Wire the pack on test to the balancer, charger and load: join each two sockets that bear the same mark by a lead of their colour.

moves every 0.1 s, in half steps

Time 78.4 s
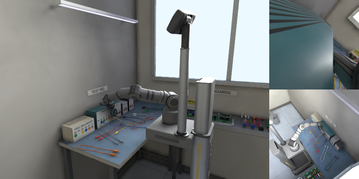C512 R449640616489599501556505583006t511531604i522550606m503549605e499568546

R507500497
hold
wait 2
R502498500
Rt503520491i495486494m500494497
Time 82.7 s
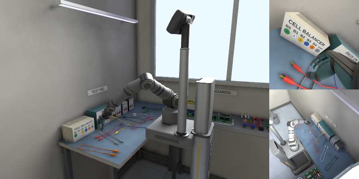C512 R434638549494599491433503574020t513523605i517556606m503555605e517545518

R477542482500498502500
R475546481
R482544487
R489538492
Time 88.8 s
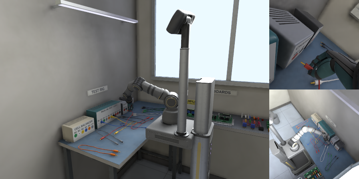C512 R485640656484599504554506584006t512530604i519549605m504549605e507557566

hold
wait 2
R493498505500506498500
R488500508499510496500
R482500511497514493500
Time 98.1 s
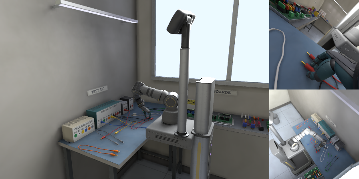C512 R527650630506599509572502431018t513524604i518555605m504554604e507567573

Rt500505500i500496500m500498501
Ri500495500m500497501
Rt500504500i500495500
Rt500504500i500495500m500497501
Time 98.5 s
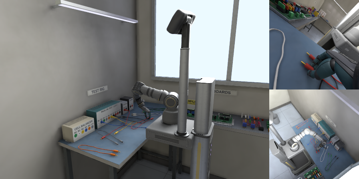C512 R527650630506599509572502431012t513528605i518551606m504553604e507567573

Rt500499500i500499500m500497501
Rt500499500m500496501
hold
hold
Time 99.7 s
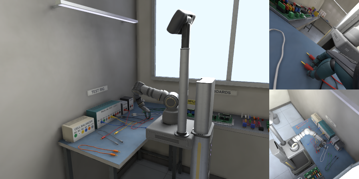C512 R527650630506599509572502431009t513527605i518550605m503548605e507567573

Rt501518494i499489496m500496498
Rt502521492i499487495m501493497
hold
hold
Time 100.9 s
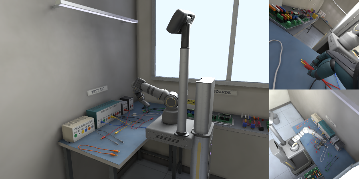C512 R527636630506599509572503431007t513529604i517549605m504548605e508560570

hold
hold
hold
B500496500
B500483500
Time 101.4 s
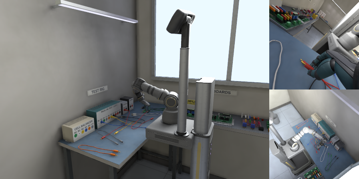C512 R527635630506599509572502431007t513529604i517549605m504548605e508560570

B500468500
B500458500
B500459500
B500470501
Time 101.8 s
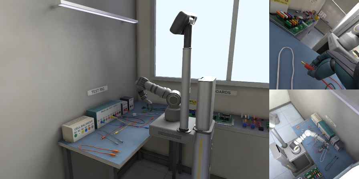C512 R535635644506599509572502430007t513529604i517549605m504548605e515560583

hold
hold
hold
hold
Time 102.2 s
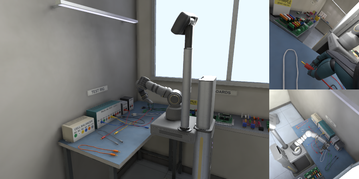C512 R536635645506599509572502431007t513529604i517549605m504548605e517560585

hold
hold
hold
hold
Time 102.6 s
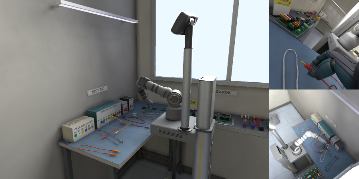C512 R536635646506599509572502431007t513529604i517549605m504548605e517560585

Re513482508
Re524466516
Re533458522
R497492495500496500500e528460513
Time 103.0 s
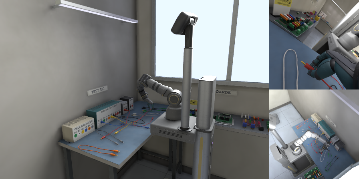C512 R536635646506599509572502431007t513529604i517549605m504548605e520555587

R490480486500490500500e518462491
R483470471500478500500
R476468451500462500500
R471470434500450500500
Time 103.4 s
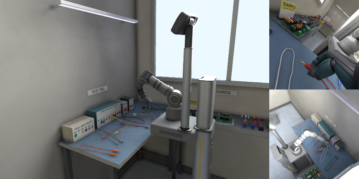C512 R533630640504599510582502443007t513529604i517549605m504548605e522548582

R469476423500444500500
R469480421500442500500t501516495i500489496m500495498
R469484421498440500500t501518494i500487495m500494498
R468488419498440500500t502519492i500486494
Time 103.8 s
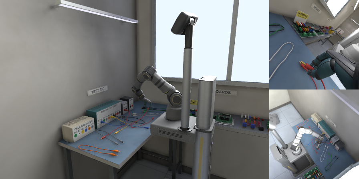C512 R528627628500599511596503471007t512529604i518549605m504548605e526538566

R468490419498442500500t503520492m500493497
R468492417500442500500
R470494417500442500500i498487495
R470496417500442500500
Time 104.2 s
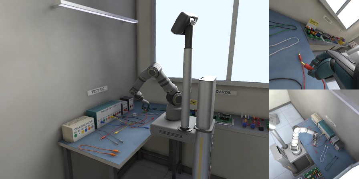C512 R522626613497599511600503507006t512529604i519548605m503548605e534530554

R470496419498442500500
R470496419498442500500
R470498419500442500500
R470500417500442500500
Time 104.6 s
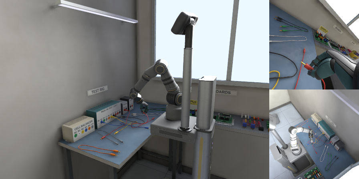C512 R516625597493599508589503546006t512529604i518549605m503548605e544525549

R470502417500442500500
R470502419498442500500
R470504419498442500500
R470504419498442500500
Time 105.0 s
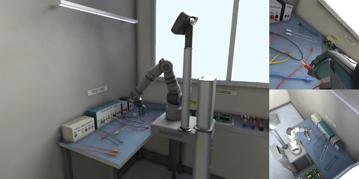C512 R511626584491599505570503571006t512529604i518549605m503548605e551522547

R470504419500442500500
R472506420500442500500t502518493i499488495
R471508422500442500500t502515495i499490497m501495498
R471508422498442500500
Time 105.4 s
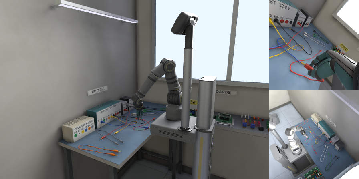C512 R505627567490599502537502593007t512529604i519549606m503548605e555522544

R471508424498442500500
R473510424498442500500m500494498
R473512424500442502500
R473514424498440502500
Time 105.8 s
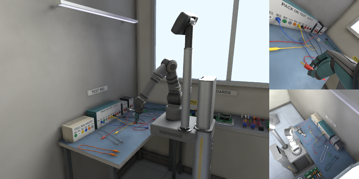C512 R500629553490599498502502600007t512529605i519549606m503547606e556522541

R472516426498440502500
R474518426498440500500
R474520428500442500500
R476522431500442500500
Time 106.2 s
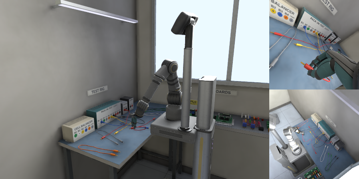C512 R495632540491599494466502594007t512529605i518549606m503547606e557524537

R477526433500442500500
R479530435498442500500
R480536440498442500500t502518494i498488495m501493497
R483542448498442502500t502520493i498487495
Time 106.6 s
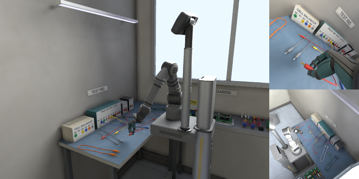C512 R492638528494599492435503576006t512529605i518548606m504547606e556526532

R491550462498446502500t503522491i499486494m500492496
R496554477498458500500m500492496
R500548490498476500500i499485494
R500540498t502520493i498487495m501493497
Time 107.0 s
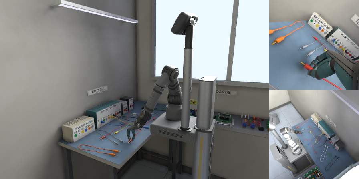C512 R491646523496599490420503559006t512529605i518548606m503547606e555532523

R500528502t502516494i499489496m500494497
R500520502
R500510502500500500500
Rt502518494
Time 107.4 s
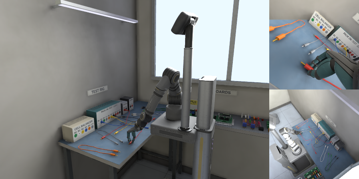C512 R491650523496599490419503559006t512529605i518548606m503547605e555536518

Rt502520493i498487495m501493498
Rt503522491i498486494m501493497
Rt503523491
R502504502500500500500t503521492i500487495
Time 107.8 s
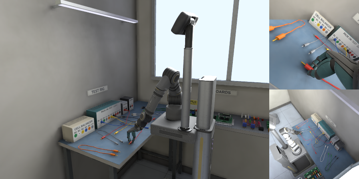C512 R491650523496599490419503559006t512529605i517548606m503546605e555536518

Rt502512496i500494497m500499499
Rt501500499i501504499m500506500
Rt500495500i500507500m500509501
R500502502t500494500i500507500m500510501
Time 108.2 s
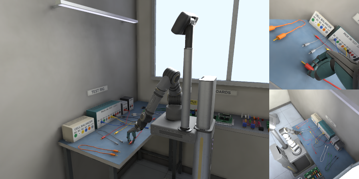C512 R491650523496599490419503558011t513527604i518552605m503550604e555536517

Rt500493500i500507501m500509502
Rm500509502
Rt500496500i500505501
Rt501500500i500505500m500508502
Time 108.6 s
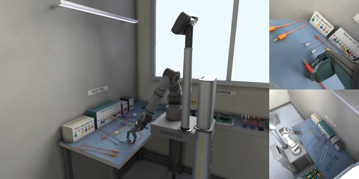C512 R491650523496599490419503558021t512521604i517555605m503555604e555536518

Rt500501500
R497496504t500502500i501504501m500507503
R497480504
R497462504i500499500
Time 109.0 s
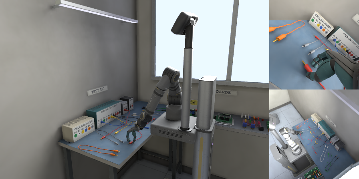C512 R491649523496599490419503559025t513523604i518560606m503561606e555535519

R499444504i500497500m500500501
R501446504i500496500m500495499
R501464504
hold
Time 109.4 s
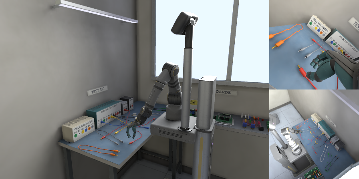C512 R491641523496599490419503559022t513523604i518556606m503558606e556528528

Rm500498499
hold
hold
B504500500
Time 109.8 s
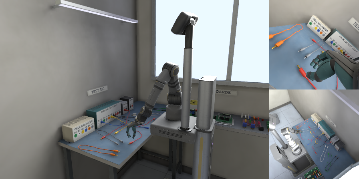C512 R491641523496599490419503559020t513523604i518555606m503556605e556528528

B515501499
B528502499
B534502498
B529501499
